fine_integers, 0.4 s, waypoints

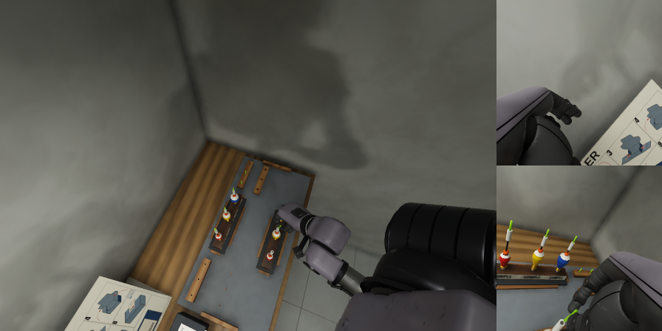R 227 -283 230, 8 11 -99, 93 -37 4, 0, tips 15 40 124, 21 55 125, 5 44 70, -11 41 62, -27 38 56. L 450 340 395, 0 0 -100, -100 0 0, 96, tips 15 12 123, 26 -105 124, 5 -106 125, -16 -106 122, -40 -102 103. Base. Head -54 60. Camera 199 -54 987, 29 -40 -87, -81 -58 0
22716,-28251,23024,-25605,-17368,-1973,0,1458,4017,12430,2109,5472,12531,500,4403,6958,-1145,4090,6245,-2712,3769,5618,44969,33997,39532,-22215,22214,0,9600,1502,1200,12308,2592,-10545,12443,500,-10622,12529,-1612,-10634,12168,-3973,-10204,10318,0,0,0,-9480,10520

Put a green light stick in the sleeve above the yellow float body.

22791,-28242,21971,-25611,-17364,-1981,0,1573,4424,12314,2110,5155,12474,500,4401,7029,-1133,4098,6245,-2707,3771,5668,44951,34000,39559,-22211,22211,3,9600,1500,1194,12310,2592,-10540,12445,500,-10616,12531,-1612,-10633,12168,-3972,-10201,10319,-3,19,2,-9474,10519
